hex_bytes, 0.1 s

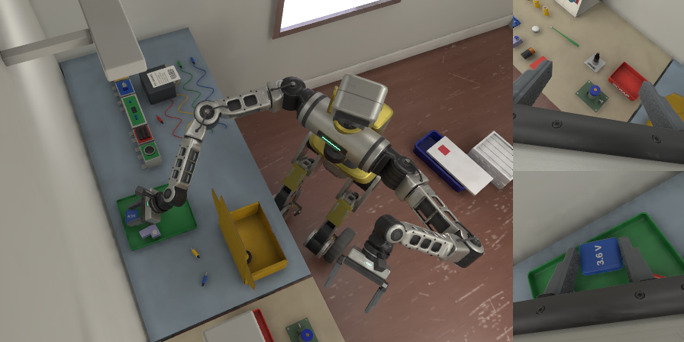R -339 1531 633, -77 64 -7, -9 0 100, 51. L 318 1233 296, -44 59 -68, -84 0 55, 110. Base. Camera 1575, 5 88 47, 100 -6 0

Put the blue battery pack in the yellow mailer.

8417FD7C88008008008F2800800800800800800000800800800
